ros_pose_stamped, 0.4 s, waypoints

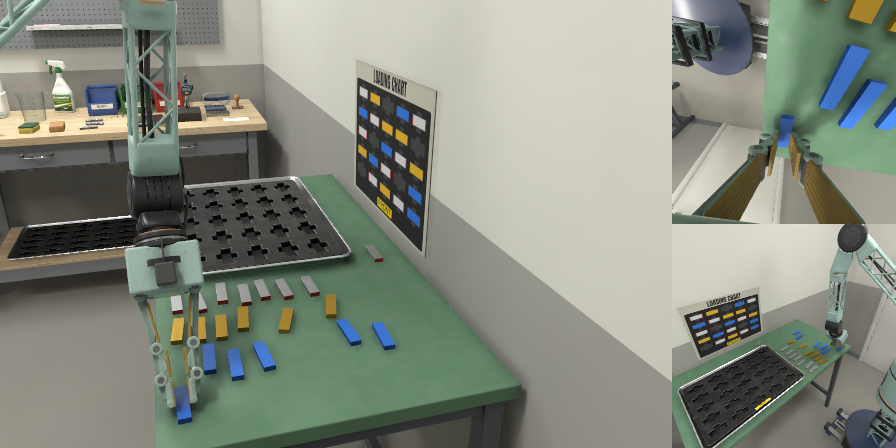R 501 -12 32, 3 -58 -82, 100 5 0, 21. Base. Camera 534 -812 651, 26 88 -39, 96 -28 0
pose: {position: {x: 0.5007, y: -0.0120, z: 0.0318}, orientation: {x: 0.658, y: 0.690, z: -0.209, w: 0.219}}
gripper: {position: 0.0206}
base: {forward: 0.0000, left: 0.0000, turn_left: 0.000}

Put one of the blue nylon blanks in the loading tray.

pose: {position: {x: 0.5016, y: -0.0009, z: 0.0605}, orientation: {x: 0.658, y: 0.690, z: -0.208, w: 0.219}}
gripper: {position: 0.0096}
